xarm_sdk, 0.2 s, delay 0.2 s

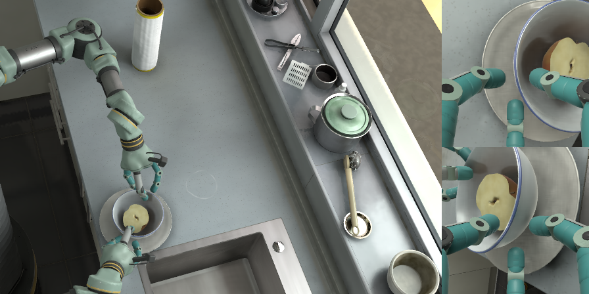R 563 171 59, -15 81 -57, 10 -56 -82, 33, tips 0 -26 147, 20 12 146, -21 13 146. L 535 315 66, 47 -30 -83, 30 -83 47, 29, tips 0 24 146, 18 -9 146, -20 -11 146. Camera 827 -434 1738, -9 51 -86, 89 43 16
right.set_servo_cartesian([562.6, 171.4, 59.0, -124.6, 0.1, 10.3])
right.set_gripper_position(199)
right.move_thumb(0.0, -26.1, 146.9)
right.move_index(20.0, 12.4, 145.9)
right.move_middle(-20.7, 12.8, 146.0)
left.set_servo_cartesian([534.7, 314.6, 65.6, 150.4, -17.6, 29.7])
left.set_gripper_position(174)
left.move_thumb(0.0, 24.1, 146.1)
left.move_index(18.4, -9.0, 146.4)
left.move_middle(-19.9, -11.5, 145.8)

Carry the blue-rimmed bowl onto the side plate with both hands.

right.set_servo_cartesian([570.3, 127.3, 103.1, -124.6, 0.1, 10.3])
right.set_gripper_position(264)
right.move_thumb(0.0, -29.5, 146.9)
right.move_index(26.4, 14.6, 147.0)
right.move_middle(-25.5, 14.7, 147.0)
left.set_servo_cartesian([505.8, 333.3, 118.0, 150.4, -17.6, 29.7])
left.set_gripper_position(217)
left.move_thumb(0.0, 26.1, 146.9)
left.move_index(22.7, -12.8, 146.8)
left.move_middle(-23.5, -13.2, 146.3)
